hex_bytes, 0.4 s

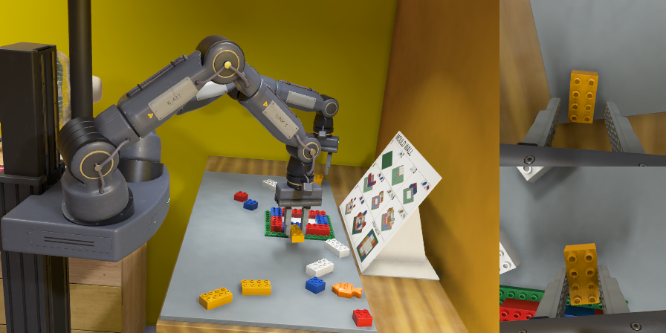R 159 602 1317, 1 100 0, -98 1 -20, 31. L 280 605 1826, 0 100 0, -97 0 24, 48. Base. Camera 666, 2 32 95, 100 -7 0

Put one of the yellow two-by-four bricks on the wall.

56449475D7F380A9E4D727FD7FD804800800800914800800800
